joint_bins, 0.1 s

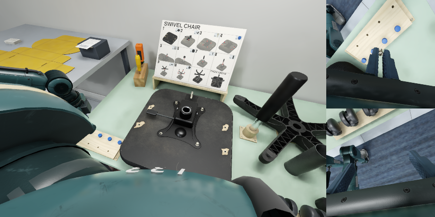R joints 86 105 -81 130 -86 93 -154, 268 -422 250, -1 0 -100, 0 -100 0, 110. L joints 50 115 -84 128 84 -56 -32, 209 473 135, 0 0 -100, 73 68 0, 9. Torso joints 261. Base. Head 32 48. Camera 96 41 587, 57 35 -74, 52 -85 0

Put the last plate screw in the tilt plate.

128 128 128 128 128 128 128 255 128 117 136 134 123 119 136 0 128 128 128 128 128 128
